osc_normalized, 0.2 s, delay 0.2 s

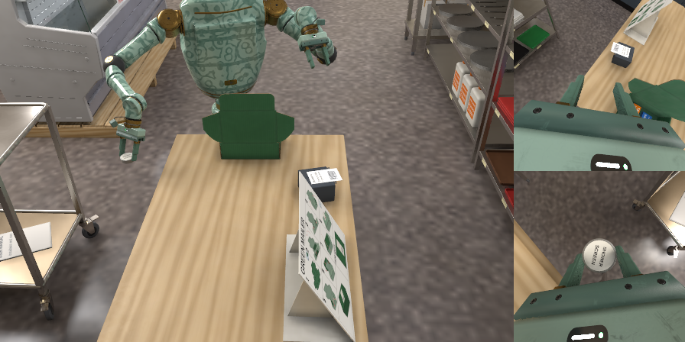R 532 -495 58, 30 -30 -91, -71 -71 0, 57. L 542 300 348, 75 7 -66, 9 -100 0, 54. Base. Camera 2313 -325 1176, -80 16 -58, 22 97 -4

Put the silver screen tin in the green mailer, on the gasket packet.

[0.000, 0.000, 0.000, 0.000, 0.000, 0.000, 0.14, 0.000, 0.000, 0.000, 0.000, 0.000, 0.000, 0.02, 0.062, 0.260, -0.111]
